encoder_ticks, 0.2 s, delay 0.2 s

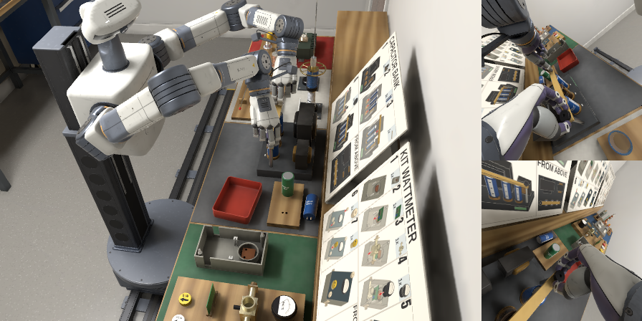R joints 129 10 -119 95 104 -98 137, 524 -83 143, 0 0 -100, 38 -92 0, 20, tips 15 28 125, 24 62 125, 7 63 126, -10 40 66, -21 39 59. L joints 98 44 -83 93 121 -74 -41, 524 120 144, 0 0 -100, 1 100 0, 19, tips 15 -27 124, 24 -62 126, 6 -61 125, -10 -41 66, -21 -39 60. Torso joints 547. Base. Camera 673 -1024 986, -18 70 -69, 98 19 -7
3517,2165,691,3125,3229,935,3612,20,15,28,125,24,62,125,7,63,126,-10,40,66,-21,39,59,3166,2554,1107,3107,3422,1201,1579,19,15,-27,124,24,-62,126,6,-61,125,-10,-41,66,-21,-39,60,547,0,0,2048

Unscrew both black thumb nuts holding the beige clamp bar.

3541,2243,702,3246,3109,1057,3418,2,16,44,120,23,56,123,6,54,122,-10,40,63,-20,39,56,3242,2607,1022,3228,3289,1341,1919,2,17,-44,120,23,-55,123,6,-56,123,-10,-41,63,-21,-39,57,547,0,0,2048
